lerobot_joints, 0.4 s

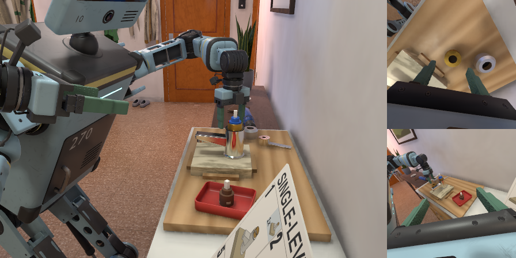R joints 58 48 37 144 -69 89 11, 329 -263 325, 56 78 -29, 81 -58 1, 110. L joints 143 59 -112 115 102 -85 8, 455 295 100, -1 0 -100, 71 71 -1, 71. Torso joints 389. Base. Camera 621 -723 470, -26 90 -36, 96 28 -1
{"right_j1.pos": 57.7, "right_j2.pos": 48.0, "right_j3.pos": 37.3, "right_j4.pos": 143.6, "right_j5.pos": -69.1, "right_j6.pos": 89.2, "right_j7.pos": 11.1, "right_grip.pos": 100, "left_j1.pos": 142.7, "left_j2.pos": 58.8, "left_j3.pos": -111.7, "left_j4.pos": 114.9, "left_j5.pos": 101.8, "left_j6.pos": -84.8, "left_j7.pos": 8.1, "left_grip.pos": 65, "t1.pos": 389.3, "forward.pos": 0.0, "left.pos": 0.0, "turn_left.pos": 0.0}

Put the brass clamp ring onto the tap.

{"right_j1.pos": 57.7, "right_j2.pos": 48.0, "right_j3.pos": 37.3, "right_j4.pos": 143.6, "right_j5.pos": -69.1, "right_j6.pos": 89.2, "right_j7.pos": 11.1, "right_grip.pos": 100, "left_j1.pos": 142.1, "left_j2.pos": 59.3, "left_j3.pos": -111.9, "left_j4.pos": 115.2, "left_j5.pos": 100.9, "left_j6.pos": -84.4, "left_j7.pos": 7.1, "left_grip.pos": 65, "t1.pos": 389.4, "forward.pos": 0.0, "left.pos": -0.1, "turn_left.pos": 0.0}
